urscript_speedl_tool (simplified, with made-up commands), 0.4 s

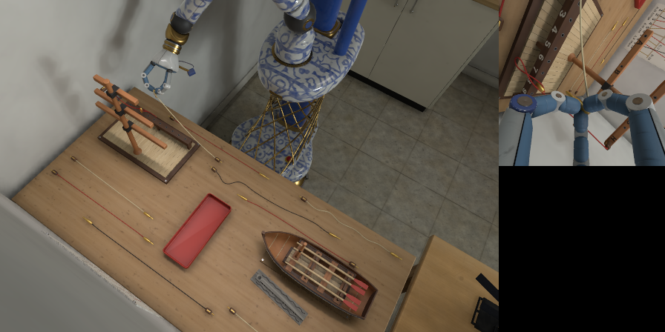R -272 966 787, -38 61 -70, -29 -79 -53, 6, tips 0 -11 130, 10 4 131, -10 4 132. Base. Camera 1152, 5 88 47, 100 -6 0

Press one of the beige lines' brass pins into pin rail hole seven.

speedl(in_tool([-0.066, -0.067, 0.126, -0.32, -0.44, 0.36]), a=5)
rq_move(255)
set_thumb([0.000, 0.000, 0.000])
set_index([0.000, 0.000, 0.000])
set_middle([0.000, 0.000, 0.000])
set_base([0.000, 0.000, 0.000])
